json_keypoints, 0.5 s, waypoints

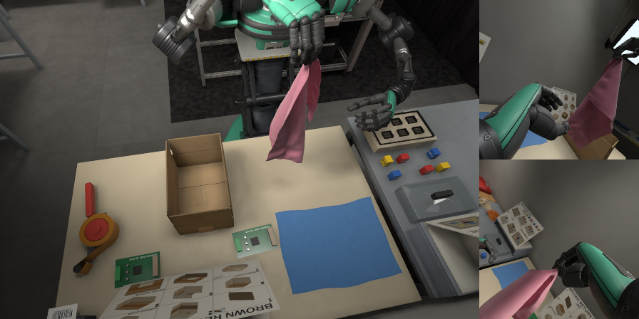R 539 -95 1355, 33 19 -92, 78 50 38, 0, tips 14 58 117, 22 55 125, 4 52 124, -12 49 122, -28 51 110. L 516 115 1116, -1 -98 -22, -92 9 -38, 35, tips 15 -21 124, 21 -72 125, 4 -72 125, -13 -73 122, -27 -75 109. Base. Camera 964 -307 1711, -50 9 -86, 17 99 0
{"right": {"points": [499.5, -118.6, 1466.1, 530.9, -100.2, 1351.4, 546.5, -90.2, 1359.0], "thumb": [13.7, 58.3, 116.6], "index": [22.4, 54.7, 125.3], "middle": [4.0, 52.3, 124.4], "ring": [-12.2, 49.0, 121.8], "little": [-27.8, 50.9, 109.6]}, "left": {"points": [516.6, 232.4, 1142.2, 490.6, 117.9, 1105.2, 541.4, 112.8, 1126.4], "thumb": [15.2, -21.5, 124.4], "index": [21.1, -72.0, 125.5], "middle": [4.1, -71.6, 125.1], "ring": [-12.6, -72.6, 121.6], "little": [-27.4, -74.7, 109.3]}, "base": [0.0, 0.0, 0.000]}

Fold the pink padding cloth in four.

{"right": {"points": [505.7, -126.0, 1466.8, 532.7, -101.7, 1352.0, 546.1, -88.9, 1359.6], "thumb": [19.3, 75.4, 104.9], "index": [19.4, 33.4, 115.0], "middle": [4.9, 43.5, 119.5], "ring": [-12.2, 48.9, 121.8], "little": [-27.6, 51.6, 109.6]}, "left": {"points": [547.9, 219.8, 1128.3, 505.7, 106.0, 1108.3, 557.8, 97.4, 1120.7], "thumb": [15.2, -21.7, 124.4], "index": [21.1, -71.0, 125.5], "middle": [4.1, -71.5, 125.1], "ring": [-12.6, -71.6, 121.6], "little": [-27.5, -74.5, 109.3]}, "base": [0.0, 0.2, 0.000]}
